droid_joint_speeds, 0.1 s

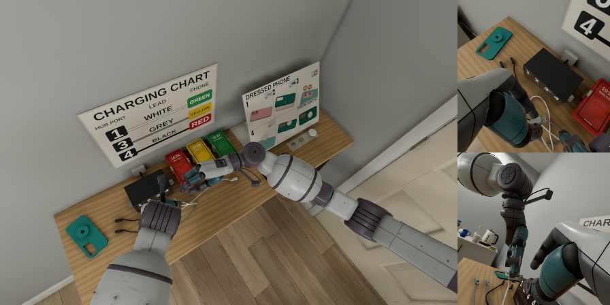R joints 50 15 -36 72 112 -49 -70, 769 119 148, 12 76 -63, 24 60 76, 9, tips 21 37 154, 23 78 155, 9 54 93. L joints 78 48 -77 96 60 -71 121, 758 191 117, 10 -61 -79, -45 -73 51, 2, tips 22 -41 153, 25 -73 155, 9 -56 79. Torso joints 549. Base. Camera 481 244 926, 36 -36 -86, -58 -81 9

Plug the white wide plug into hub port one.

[0.01, -0.07, -0.01, -0.06, -0.02, 0.02, -0.03, 0.92, 0.000, 0.000, 0.000, 0.000, 0.000, 0.000, 0.000, 0.000, 0.000, 0.00, 0.01, 0.00, 0.01, 0.00, 0.00, 0.00, 1.00, 0.000, 0.000, 0.000, 0.000, 0.000, 0.000, 0.000, 0.000, 0.000, 0.000, 0.000, 0.000, 0.00]
